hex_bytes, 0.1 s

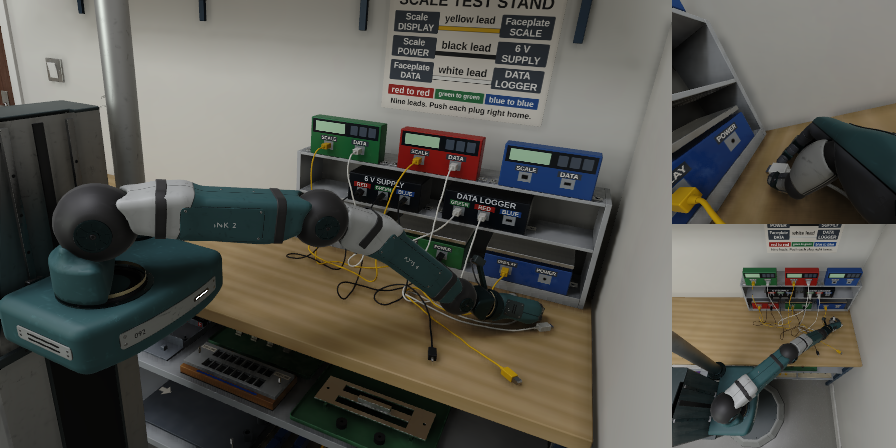R 471 573 974, 47 45 76, 85 0 -52, 4, tips 16 33 124, 15 61 125, 7 44 67. Base. Camera 584, 2 37 93, 100 -5 0

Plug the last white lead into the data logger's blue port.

7FB7FC7F2800800800F258007DB7FF7FF81C802800800800800800800
